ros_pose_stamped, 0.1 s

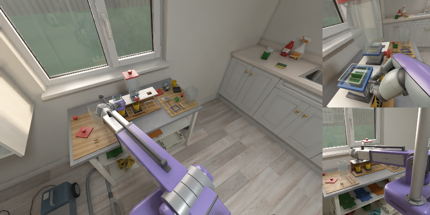R 791 -31 199, 73 -10 -67, -14 -99 0, 0, tips 15 38 122, 16 61 122, 7 33 70, -8 29 65, -17 31 56. Base. Camera 23 124 874, 58 -41 -71, -58 -82 0
pose: {position: {x: 0.7912, y: -0.0305, z: 0.1995}, orientation: {x: 0.912, y: -0.062, z: 0.403, w: 0.028}}
gripper: {position: 0.0000}
thumb: {thumb_x: 0.0152, thumb_y: 0.0380, thumb_z: 0.1216}
index: {index_x: 0.0159, index_y: 0.0610, index_z: 0.1220}
middle: {middle_x: 0.0067, middle_y: 0.0328, middle_z: 0.0701}
ring: {ring_x: -0.0083, ring_y: 0.0286, ring_z: 0.0646}
little: {little_x: -0.0171, little_y: 0.0311, little_z: 0.0565}
base: {forward: 0.0000, left: 0.0000, turn_left: 0.000}

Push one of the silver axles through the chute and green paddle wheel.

pose: {position: {x: 0.7971, y: -0.0313, z: 0.1994}, orientation: {x: 0.912, y: -0.062, z: 0.404, w: 0.028}}
thumb: {thumb_x: 0.0172, thumb_y: 0.0531, thumb_z: 0.1155}
index: {index_x: 0.0178, index_y: 0.0468, index_z: 0.1182}
middle: {middle_x: 0.0066, middle_y: 0.0325, middle_z: 0.0704}
ring: {ring_x: -0.0085, ring_y: 0.0287, ring_z: 0.0627}
little: {little_x: -0.0166, little_y: 0.0311, little_z: 0.0574}
base: {forward: 0.0001, left: 0.0000, turn_left: 0.000}
